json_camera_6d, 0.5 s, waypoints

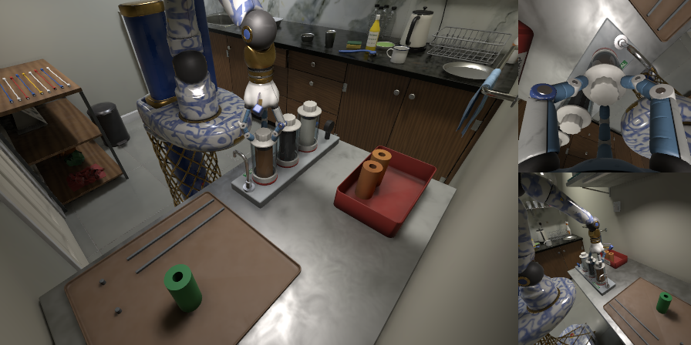R 11 -110 693, 5 74 67, -82 -36 45, 55, tips 0 -36 146, 30 18 146, -31 18 147. Base. Camera 582, -4 -74 -67
{"arm": {"position": [0.011, -0.110, 0.693], "rotation": [-0.577, 0.566, -0.589, -0.815, -0.360, 0.454], "gripper": 0.055, "thumb": [0.000, -0.036, 0.146], "index": [0.030, 0.018, 0.146], "middle": [-0.031, 0.018, 0.147]}, "base": [0.000, 0.000, 0.000]}

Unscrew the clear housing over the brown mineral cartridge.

{"arm": {"position": [0.011, -0.110, 0.692], "rotation": [-0.507, 0.594, -0.625, -0.861, -0.311, 0.402], "gripper": 0.032, "thumb": [0.000, -0.024, 0.147], "index": [0.019, 0.011, 0.146], "middle": [-0.020, 0.012, 0.147]}, "base": [0.000, 0.000, 0.000]}
